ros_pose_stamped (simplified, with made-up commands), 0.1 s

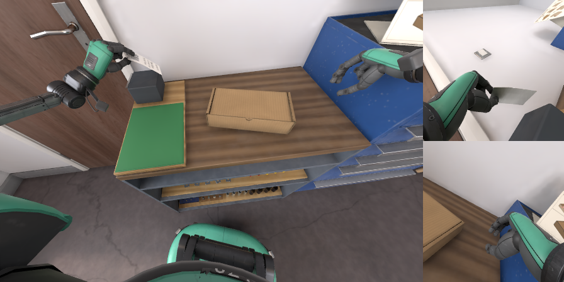R 610 -261 912, 27 21 -94, 92 22 32, 26, tips 15 26 125, 23 68 126, 6 67 126, -10 40 66, -21 39 60. L 623 399 956, 90 -23 -37, -25 40 -88, 0, tips 15 -43 123, 16 -56 125, 7 -44 65, -10 -42 58, -21 -41 53. Base. Head 12 42. Camera 185 17 1178, 54 15 -83, 20 -98 -5
right_pose: {position: {x: 0.6097, y: -0.2606, z: 0.9123}, orientation: {x: 0.601, y: 0.780, z: 0.170, w: 0.043}}
right_gripper: {position: 0.0263}
right_thumb: {thumb_x: 0.0149, thumb_y: 0.0262, thumb_z: 0.1246}
right_index: {index_x: 0.0235, index_y: 0.0677, index_z: 0.1259}
right_middle: {middle_x: 0.0064, middle_y: 0.0674, middle_z: 0.1256}
right_ring: {ring_x: -0.0101, ring_y: 0.0401, ring_z: 0.0662}
right_little: {little_x: -0.0214, little_y: 0.0389, little_z: 0.0598}
left_pose: {position: {x: 0.6234, y: 0.3994, z: 0.9556}, orientation: {x: -0.392, y: 0.727, z: -0.383, w: 0.413}}
left_gripper: {position: 0.0000}
left_thumb: {thumb_x: 0.0151, thumb_y: -0.0433, thumb_z: 0.1230}
left_index: {index_x: 0.0162, index_y: -0.0556, index_z: 0.1246}
left_middle: {middle_x: 0.0066, middle_y: -0.0440, middle_z: 0.0654}
left_ring: {ring_x: -0.0096, ring_y: -0.0419, ring_z: 0.0580}
left_little: {little_x: -0.0213, little_y: -0.0411, little_z: 0.0526}
base: {forward: 0.0000, left: 0.0000, turn_left: 0.000}
head: {pan: 0.209, tilt: 0.733}

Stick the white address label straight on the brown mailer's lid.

right_pose: {position: {x: 0.6100, y: -0.2606, z: 0.9121}, orientation: {x: 0.601, y: 0.780, z: 0.170, w: 0.043}}
right_thumb: {thumb_x: 0.0151, thumb_y: 0.0263, thumb_z: 0.1247}
right_index: {index_x: 0.0235, index_y: 0.0678, index_z: 0.1259}
right_middle: {middle_x: 0.0063, middle_y: 0.0674, middle_z: 0.1258}
right_ring: {ring_x: -0.0101, ring_y: 0.0401, ring_z: 0.0663}
right_little: {little_x: -0.0213, little_y: 0.0389, little_z: 0.0592}
left_pose: {position: {x: 0.6213, y: 0.3507, z: 0.9526}, orientation: {x: -0.437, y: 0.701, z: -0.357, w: 0.436}}
left_gripper: {position: 0.0005}
left_thumb: {thumb_x: 0.0152, thumb_y: -0.0453, thumb_z: 0.1224}
left_index: {index_x: 0.0162, index_y: -0.0530, index_z: 0.1237}
left_middle: {middle_x: 0.0066, middle_y: -0.0440, middle_z: 0.0660}
left_ring: {ring_x: -0.0102, ring_y: -0.0419, ring_z: 0.0585}
left_little: {little_x: -0.0211, little_y: -0.0411, little_z: 0.0531}
base: {forward: 0.0000, left: 0.0002, turn_left: 0.000}
